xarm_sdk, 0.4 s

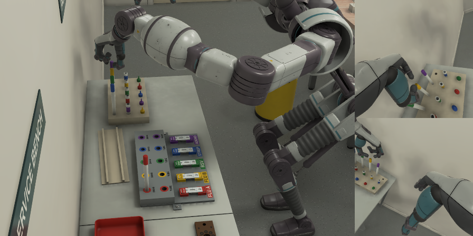R 659 -160 283, 0 0 -100, 100 0 0, 119, tips 21 -14 152, 30 130 154, 6 130 155. L 845 157 163, 4 -4 -100, -75 66 -5, 10, tips 24 -36 134, 26 -80 136, 9 -54 93. Camera 792 1739 1014, -10 -82 -57, -99 11 1
right.set_servo_cartesian([658.6, -160.5, 282.8, -180.0, 0.0, 89.9])
right.set_gripper_position(850)
right.move_thumb(21.3, -13.6, 151.9)
right.move_index(29.9, 129.6, 153.6)
right.move_middle(5.8, 130.3, 154.5)
left.set_servo_cartesian([845.3, 156.8, 162.8, -177.0, -0.2, -131.4])
left.set_gripper_position(72)
left.move_thumb(24.0, -36.4, 133.5)
left.move_index(25.9, -79.6, 135.9)
left.move_middle(8.8, -54.0, 92.6)

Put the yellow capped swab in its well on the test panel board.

right.set_servo_cartesian([658.7, -160.1, 282.8, -179.9, 0.0, 90.0])
right.move_thumb(21.2, -13.5, 151.9)
left.set_servo_cartesian([845.4, 157.5, 131.9, -177.0, -0.2, -131.4])
left.set_gripper_position(24)
left.move_thumb(24.1, -39.7, 133.5)
left.move_index(27.1, -72.4, 135.8)
left.move_middle(8.1, -54.1, 92.1)
